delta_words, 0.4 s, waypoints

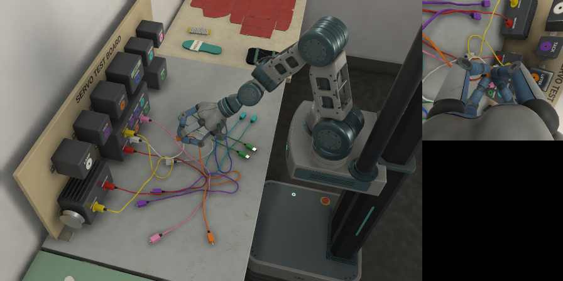R -83 967 852, -80 59 -11, -51 -57 65, 8, tips 0 -18 154, 7 0 152, 0 9 153, -20 0 155. Base. Camera 1932, 1 76 65, 100 -1 0

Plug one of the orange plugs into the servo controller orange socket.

R left 64 down 30 away 77 cw 21 tipleft 4 close 8t500529480i463500464m500462464r546500461 B500500500
